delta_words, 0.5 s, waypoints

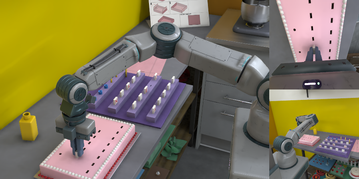R -175 738 883, 0 100 1, 92 0 -38, 7. Base. Camera 804, 0 50 86, 100 0 0

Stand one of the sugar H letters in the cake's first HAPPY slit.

R down 2 ccw 1 open 23 B500500500
